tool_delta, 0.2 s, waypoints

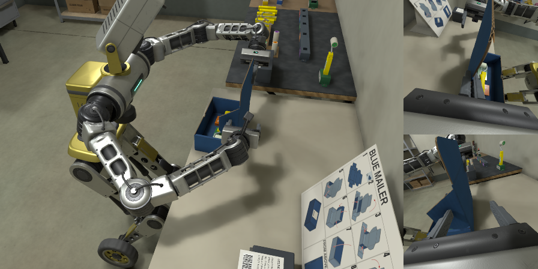R 135 696 827, 23 31 92, 97 0 -24, 85. L 184 671 1068, -21 58 -79, -97 0 25, 3. Base. Camera 1658, -1 66 75, 100 1 0

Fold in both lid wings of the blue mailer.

R510490531492500503501 L502499502503500499497 B500500500
